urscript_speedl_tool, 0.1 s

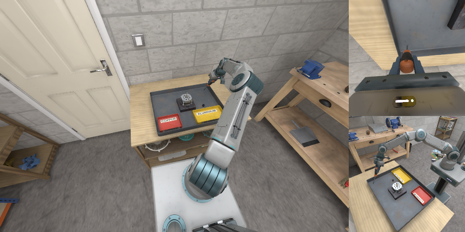R 312 600 824, -12 90 41, -97 -1 -25, 31. Base. Camera 757, 0 79 61, 100 0 0

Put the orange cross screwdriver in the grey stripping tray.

speedl(in_tool([0.188, -0.001, 0.047, 0.03, 0.01, 0.01]), a=5)
rq_move(255)
set_base([0.000, 0.000, 0.00])
